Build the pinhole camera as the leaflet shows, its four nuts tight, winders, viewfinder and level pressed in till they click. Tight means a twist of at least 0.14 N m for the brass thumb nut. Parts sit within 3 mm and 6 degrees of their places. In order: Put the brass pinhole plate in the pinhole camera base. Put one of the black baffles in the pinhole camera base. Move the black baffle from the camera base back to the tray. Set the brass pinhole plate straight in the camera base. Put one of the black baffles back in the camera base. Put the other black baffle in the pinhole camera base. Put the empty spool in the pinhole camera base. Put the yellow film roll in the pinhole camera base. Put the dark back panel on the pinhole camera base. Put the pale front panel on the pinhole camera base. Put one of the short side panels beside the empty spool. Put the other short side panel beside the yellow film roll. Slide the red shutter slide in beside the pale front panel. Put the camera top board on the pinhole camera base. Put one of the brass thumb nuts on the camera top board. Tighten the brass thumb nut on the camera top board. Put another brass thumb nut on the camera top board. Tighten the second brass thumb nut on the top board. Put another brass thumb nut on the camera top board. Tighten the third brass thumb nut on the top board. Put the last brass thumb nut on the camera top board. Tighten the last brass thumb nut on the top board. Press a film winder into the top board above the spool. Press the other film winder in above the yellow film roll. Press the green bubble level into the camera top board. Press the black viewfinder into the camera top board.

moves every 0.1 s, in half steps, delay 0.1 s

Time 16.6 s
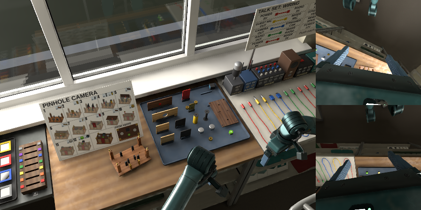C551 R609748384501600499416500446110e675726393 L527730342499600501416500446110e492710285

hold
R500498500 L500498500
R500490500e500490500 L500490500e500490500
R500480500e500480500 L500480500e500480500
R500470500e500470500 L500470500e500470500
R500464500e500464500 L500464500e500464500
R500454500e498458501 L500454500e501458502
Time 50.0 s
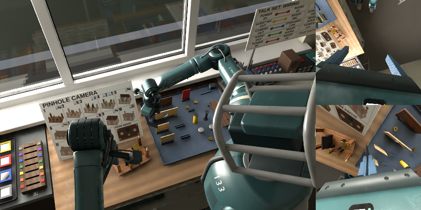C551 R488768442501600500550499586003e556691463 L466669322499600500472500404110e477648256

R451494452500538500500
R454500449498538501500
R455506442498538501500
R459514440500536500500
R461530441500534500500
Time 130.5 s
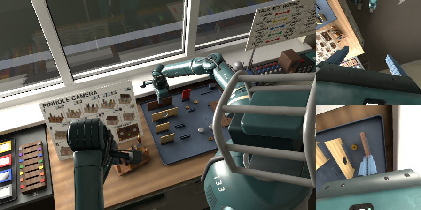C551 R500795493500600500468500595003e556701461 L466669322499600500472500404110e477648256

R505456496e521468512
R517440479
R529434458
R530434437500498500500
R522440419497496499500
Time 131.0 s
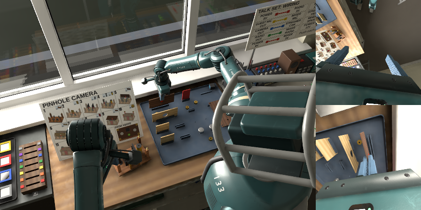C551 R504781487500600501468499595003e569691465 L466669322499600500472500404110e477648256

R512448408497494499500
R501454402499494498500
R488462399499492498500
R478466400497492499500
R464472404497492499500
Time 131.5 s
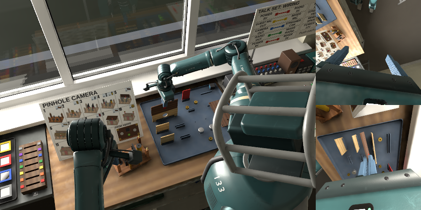C551 R505769462500600500462500592003e574688465 L466669322499600500472500404110e477648256

R452476408499494498500e441494497
R440480413500492500500
R429484423500492500500
R419490430500492500500
R411494438500494500500
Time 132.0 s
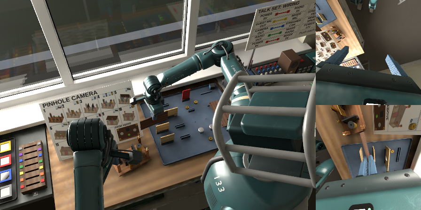C551 R489763440501600500456501590003e554688462 L466669322499600500472500404110e477648256

R408498446500494500500
R406504451500494500500
R407512457500494500500
R415520465498494501500
R444530480
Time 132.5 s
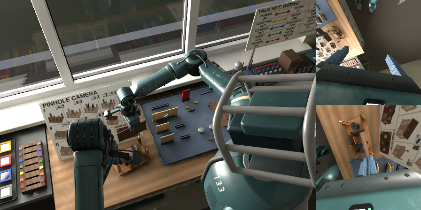C551 R467764427503600500451501587003e533691453 L466669322499600500472500404110e477648256

R473532490501498502500
R492522497
R498508501
hold
hold
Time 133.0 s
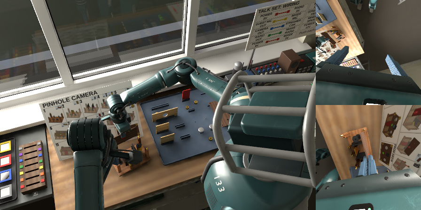C551 R459770424502600500449501586003e526694447 L466669322499600500472500404110e477648256

R502508499
R502516499498500501500
R502520499
R500518500e499500498
hold
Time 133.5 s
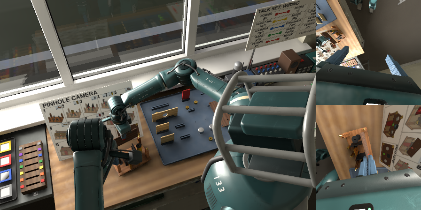C551 R459773424502600499449502586003e526695447 L466669322499600500472500404110e477648256

hold
hold
hold
R500504500
R500506500
R502508499501500502500
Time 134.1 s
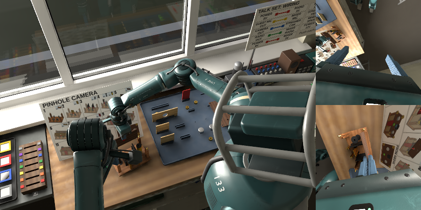C551 R459774424501600499449502586003e525695447 L466669322499600500472500404110e477648256

R500508500
R500508500
R500508500
hold
hold
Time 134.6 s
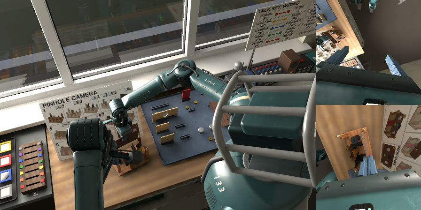C551 R459777424501600499449501586003e526696447 L466669322499600500472500404110e477648256

hold
R500516500
R500532500
R499542498
R499542498
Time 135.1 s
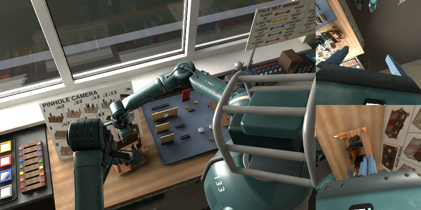C551 R459781424501600499450501586003e525698446 L466669322499600500472500404110e477648256

R502542499
R500540500
R500536500
R500526500500500500514
R500514500500500500507
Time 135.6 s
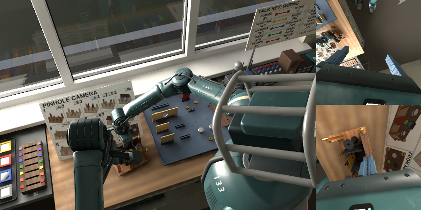C551 R459791424501600499450501586003e524704443 L466669322499600500472500404110e477648256

hold
hold
hold
hold
R500476500
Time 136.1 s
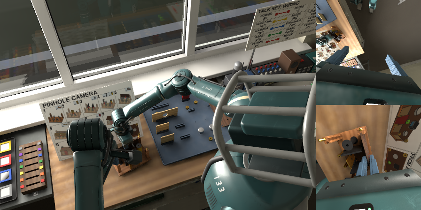C551 R459792424501600499450501586010e523705443 L466669322499600500472500404110e477648256

R505456502
R523450516500502500500
R546454532500504500514
R569468549500508500500
R586480561500510500500
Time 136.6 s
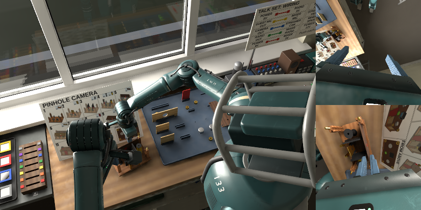C551 R466782428500600500451500587016e529699449 L466669322499600500472500404110e477648256

R592492569499510498500
R590496570499510498500
R589504573500510500500
R586506575500508500500
R583510578500508500500
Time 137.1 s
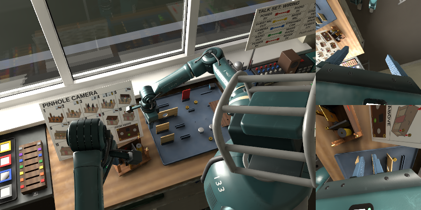C551 R492780449500600500460500592024e559694463 L466669322499600500472500404110e477648256

R577512583500510500500
R564516589500510500500e554488508
R550518592502508499500
R522514576
R502512552500502500500
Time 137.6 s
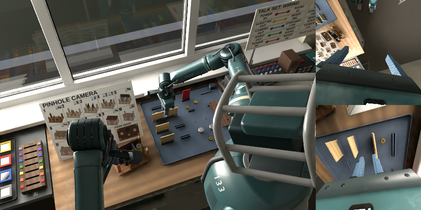C551 R507784469500600500467500594024e572691465 L466669322499600500472500404110e477648256

R493506528
hold
hold
hold
R500512500
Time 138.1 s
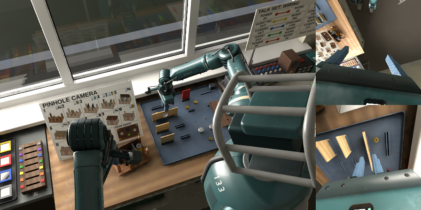C551 R507785474500600500467500594024e571692465 L466669322499600500472500404110e477648256

R500526500500502500500
R500532500
R500530500
R500528500
R500524500
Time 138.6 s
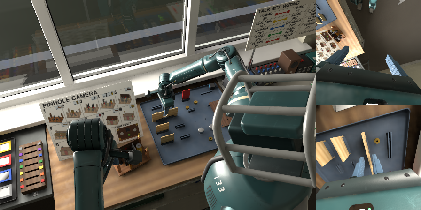C551 R507792475500600500468500595024e568695464 L466669322499600500472500404110e477648256

R500514500
hold
hold
R500500500500500500476
hold
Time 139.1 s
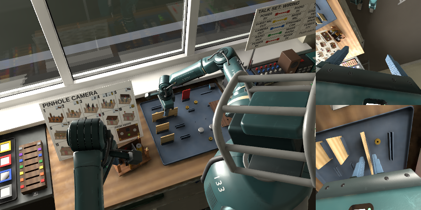C551 R507794475500600500468500595022e567696464 L466669322499600500472500404110e477648256

hold
hold
hold
hold
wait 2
R500478500
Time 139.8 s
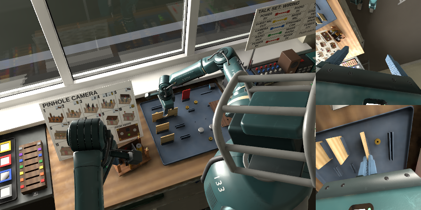C551 R507794475500600500468500595003e567696464 L466669322499600500472500404110e477648256

R500452496
R494432474500498500500
R490424450499496498500
R482430424499494498500
R476442407500494500500
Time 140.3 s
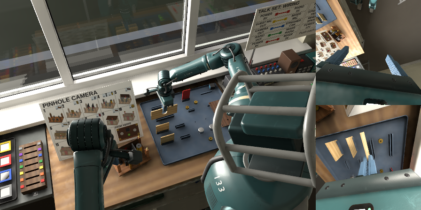C551 R505779467500600500466500594003e572692465 L466669322499600500472500404110e477648256

R470452399500492500500e473488499
R466458399499492498500
R459464398499492498500
R453470399498492501500
R444474400498490501500
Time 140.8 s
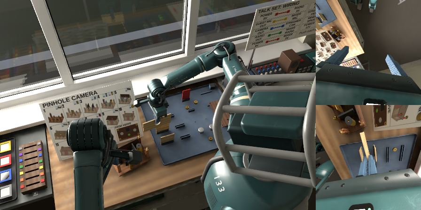C551 R496768441500600500460500591003e564689465 L466669322499600500472500404110e477648256

R440480404498490501500
R431486409499492498500e406496469
R426490413500492500500
R425500420500492500500
R431512428498492501500
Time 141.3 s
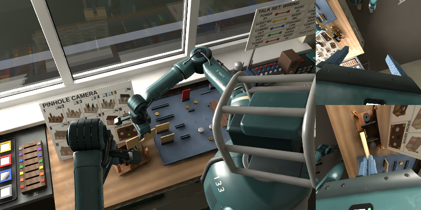C551 R478763416501600500452500588003e540690457 L466669322499600500472500404110e477649256

R453528451
R476534478499498503500
R491522495501498502500
R499508498
hold
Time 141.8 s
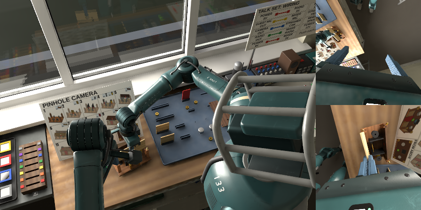C551 R469769408500600499449501586003e528694449 L466669322499600500472500404110e477649256

R500500500
R501502502
R501512502
R501522502
R500518500499500498500
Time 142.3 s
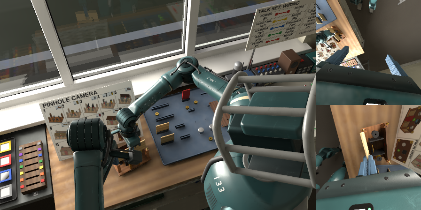C551 R469771408500600499449501586003e528694449 L466669322499600500472500404110e477649256

hold
hold
hold
R501502502
R501506502
R499510503
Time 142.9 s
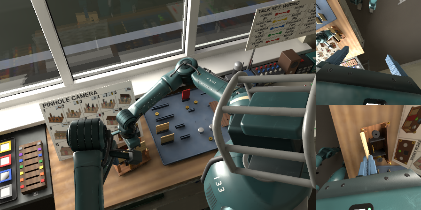C551 R469773408501600499449501586003e527695448 L466669322499600500472500404110e477649256

R498510501
R500510500
R500510500
R500508500
hold
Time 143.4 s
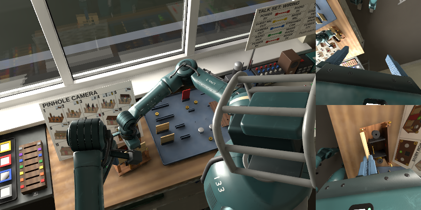C551 R469776408501600499449501586003e527697448 L466669322499600500472500404110e477649256

hold
hold
R500516500
R500534500
R502542499
R500540500
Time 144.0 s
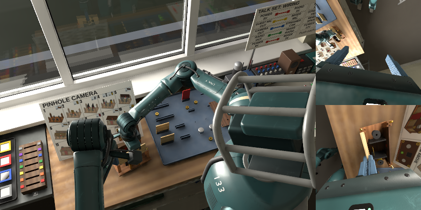C551 R469780408501600499449501586003e527699447 L466669322499600500472500404110e477649256

R502542499
R500542500
R500534500
R500526500500500500514
R502514499500500500507
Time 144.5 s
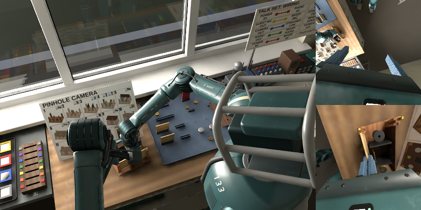C551 R469790408501600499449501586003e526704445 L466669322499600500472500404110e477649256

hold
hold
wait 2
R500478500
R503456505500502500514
R517448523500504500500
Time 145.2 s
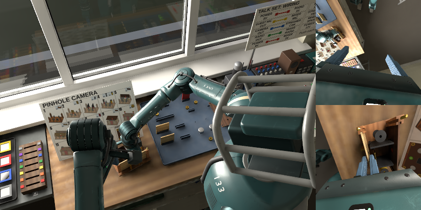C551 R469790408501600499449501586010e526704445 L466669322499600500472500404110e477649256

R536454545500506500500
R555468569500508500500e563468550
R565482582500510500500
R572494588500510500500
R572500588500510500500
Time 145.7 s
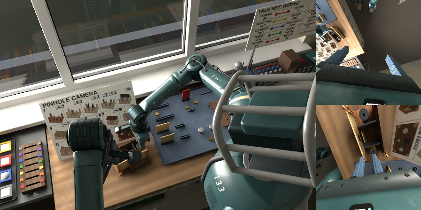C551 R480780422500600499455501589024e540696456 L466669322499600500472500404110e477648256

R573506590500510500500
R573510590502510499500
R570512589502510499500
R565516582500510500500
R553520566500508500500
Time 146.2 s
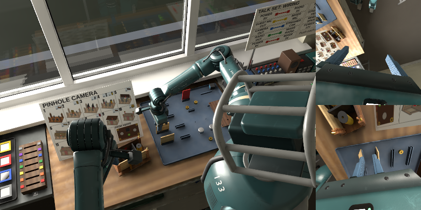C551 R500781445500600500463500593024e564693464 L466669322499600500472500404110e477648256

R534518544500506500500
R516510521
R505504506
hold
hold
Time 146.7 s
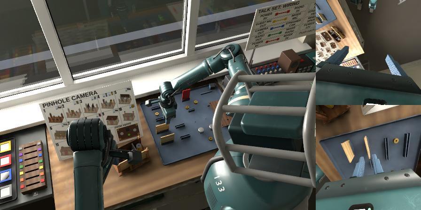C551 R508785455500600500467500595024e572692465 L466669322499600500472500404110e477648256

R500512500
R501524502
R501530502
R500528500
R500526500500502500500
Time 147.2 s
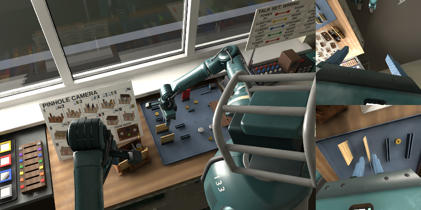C551 R508790455500600500467500595024e571694465 L466669322499600500472500404110e477648256

R502522499
R500514500
Re494494501
hold
R500498500500500500476
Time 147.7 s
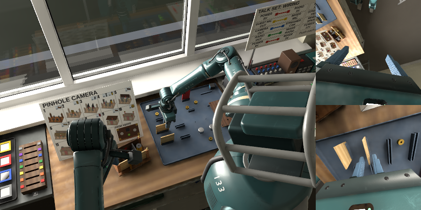C551 R508794455500600500468500595024e568695464 L466669322499600500472500404110e477648256

hold
hold
hold
hold
hold
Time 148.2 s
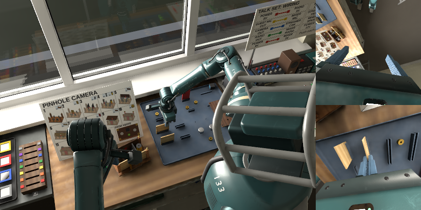C551 R508793455500600500468500595003e568695465 L466669322499600500472500404110e477648256

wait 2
R500480500
R496456497
R484436485500510500500
R471426472500522500500
R456432459500530500500
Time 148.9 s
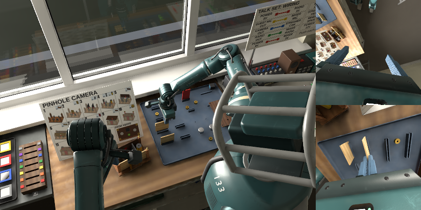C551 R507785454500600500471500596003e570692465 L466669322499600500472500404110e477648256

R448444451499534498500
R445454448499538498500
R445462448500538500500
R445468448500538500500
R445470448500538500500
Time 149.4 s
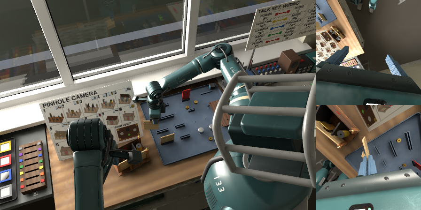C551 R492770440500600500506500600003e557691463 L466669322499600500472500404110e477648256

R445474448500538500500e439494482
R445476448500536500500e437492479
R445478448500536500500
R446480450500538500500
R445484448501538502500
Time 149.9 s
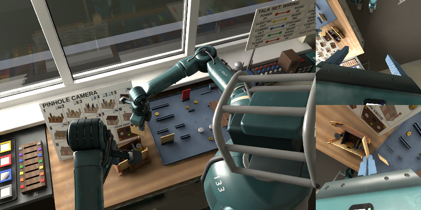C551 R477763427501600500540499592003e540690457 L466669322499600500472500404110e477648256

R447486448501538502500
R445490448498538501500
R445492448498538501500
R448498449500536500500
R445504448500536500500
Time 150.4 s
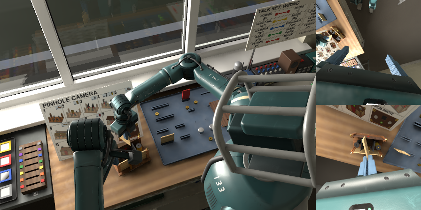C551 R464760415501600500567499575003e528691449 L466669322499600500472500404110e477648256

R446518450500536500500
R454528458501532502500
R471538472501522502500
R487538486501510502500
R496526495
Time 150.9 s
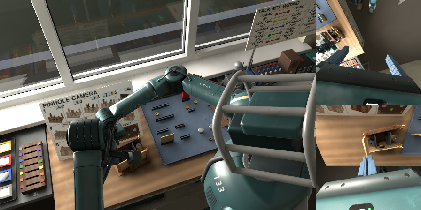C551 R451767403501600500586499551003e515696436 L466669322499600500472500404110e477648256

hold
R500500500498500501500
hold
R501502502
R500512500
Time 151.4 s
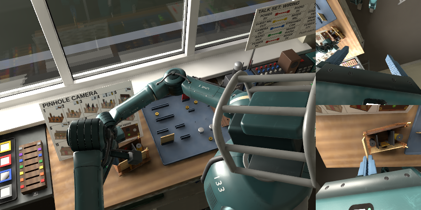C551 R451769402501600500586500551003e515697436 L466669322499600500472500404110e477648256

R502520499
R501516497
hold
R500500500
hold
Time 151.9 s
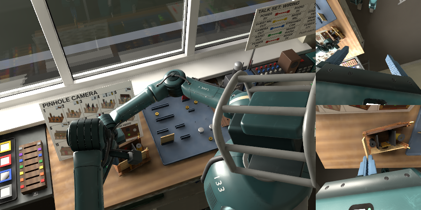C551 R451772402501600500586500551003e515698435 L466669322499600500472500404110e477648256

hold
R500504500
R500508500
R500510500
R500510500
R500510500
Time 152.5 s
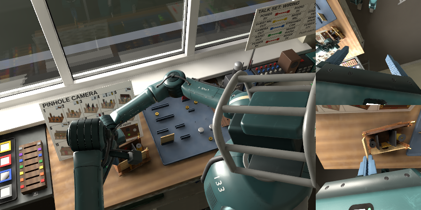C551 R451774402501600500586500551003e515699435 L466669322499600500472500404110e477648256

R500508500
R500504500
R500502500
hold
hold
R500516500
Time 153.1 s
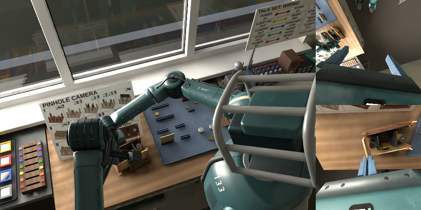C551 R451775403501600500586500551003e515700435 L466669322499600500472500404110e477648256

R500532500
R500542500
R500542500
R502542499
R500540500
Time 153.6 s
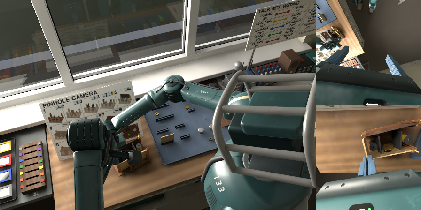C551 R451783402501600500586499551003e515704433 L466669322499600500472500404110e477648256

R500534500
R500526500500500500514
R500514500500500500507
R500504500
hold
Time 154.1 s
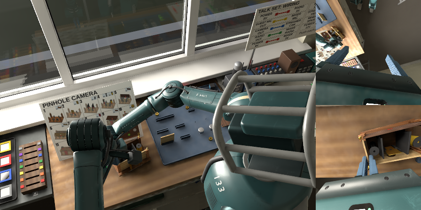C551 R451791402501600500586499551010e514708430 L466669322499600500472500404110e477648256

hold
hold
R503480501
R509460505500496500514e506472522
R525460515500484500500e518468538
R543474526500472500500
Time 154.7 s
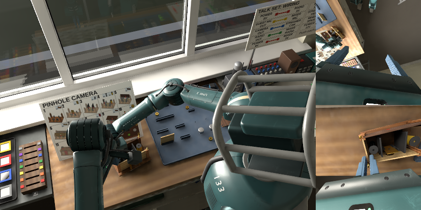C551 R452787403501600500586500552010e515705432 L466669322499600500472500404110e477648256

R555484534500466500500
R560486538500462500500
R564490538501460497500
R563492537501460497500
R562494537500460500500
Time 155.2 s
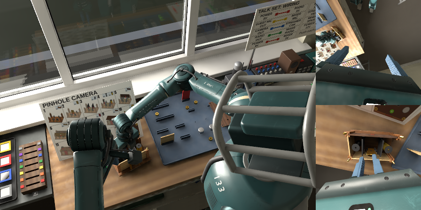C551 R466782411500600500565500576024e526700446 L466669322499600500472500404110e477648256

R562496537500462500500
R562496537500462500500
R562498537500460500500
R563500537499460498500
R563500537501460497500
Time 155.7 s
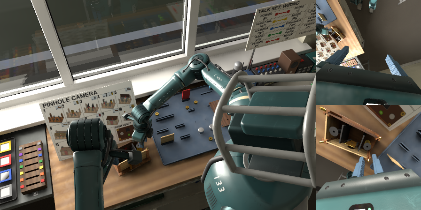C551 R485780422500600500530500595024e545696459 L466669322499600500472500404110e477648256

R562502537502462499500
R562502537500460500500
R562504537500460500500
R562506537500462500500
R561510536500462500500
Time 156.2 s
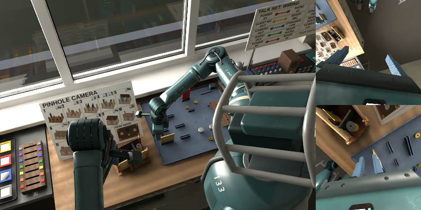C551 R500781431500600500497500600024e559694463 L466669322499600500472500404110e477648256

R558514535500464500500
R546518527500472500500
R531518519501480497500
R515512508
R504504503500498500500
